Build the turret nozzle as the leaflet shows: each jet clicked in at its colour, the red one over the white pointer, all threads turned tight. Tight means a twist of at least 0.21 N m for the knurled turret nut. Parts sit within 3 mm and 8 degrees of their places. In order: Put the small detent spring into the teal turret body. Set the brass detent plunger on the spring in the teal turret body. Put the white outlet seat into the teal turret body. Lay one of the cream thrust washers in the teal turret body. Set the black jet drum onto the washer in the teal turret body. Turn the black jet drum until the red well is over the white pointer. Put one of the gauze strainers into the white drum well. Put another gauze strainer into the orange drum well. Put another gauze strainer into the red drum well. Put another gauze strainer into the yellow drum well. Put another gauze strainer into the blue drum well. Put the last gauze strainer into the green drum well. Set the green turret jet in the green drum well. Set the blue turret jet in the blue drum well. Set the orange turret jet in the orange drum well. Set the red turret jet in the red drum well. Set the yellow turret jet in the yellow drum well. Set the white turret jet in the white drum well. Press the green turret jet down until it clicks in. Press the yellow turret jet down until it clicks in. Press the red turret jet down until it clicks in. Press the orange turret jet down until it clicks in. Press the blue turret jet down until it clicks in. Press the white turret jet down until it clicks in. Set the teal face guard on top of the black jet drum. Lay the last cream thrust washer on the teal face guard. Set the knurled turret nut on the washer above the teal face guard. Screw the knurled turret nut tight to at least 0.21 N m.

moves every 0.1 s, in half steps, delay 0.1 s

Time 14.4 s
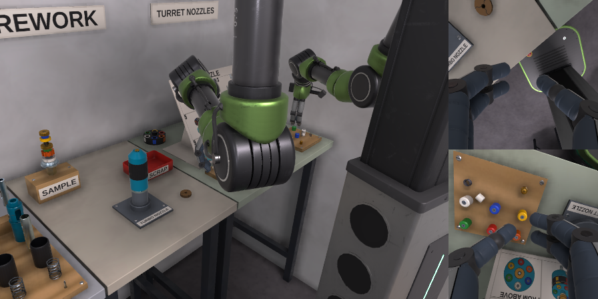C527 R574626553500600500464500407015t500483646i512516647m488515647e595562455 L501616444500600500600500502030t500524645i512477647m488477647e512564362

R509502506500502500500
R517510515
R533522531500506500500
R545536541500508500500
R552544546500510500500
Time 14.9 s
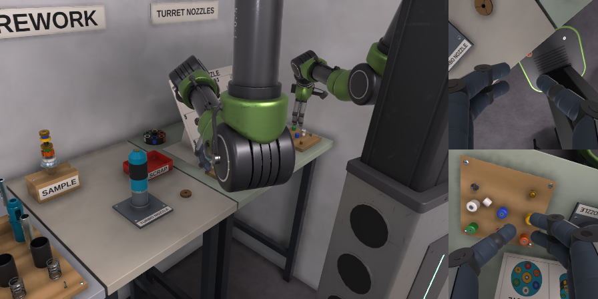C527 R579629558500600500461500408015t500483646i512516647m488515647e594561459 L501616444500600500600500502030t500524645i512477647m488477647e512564362

R552544546500510500500
R544536539502508500500
R532526526502506500500
R518514513
hold
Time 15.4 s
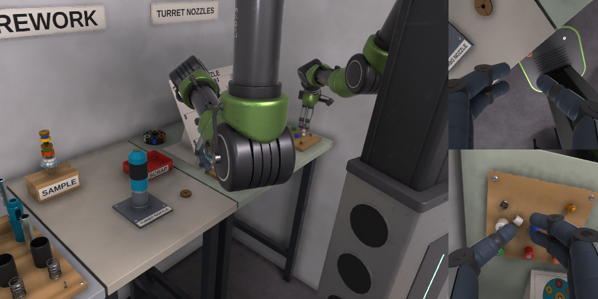C527 R587637566500600500456500410015t500483646i512516647m488515647e595558468 L501616444500600500600500502030t500524645i512477647m488477647e512564362

R502500500
hold
hold
R502512498
R503524496
R503532496
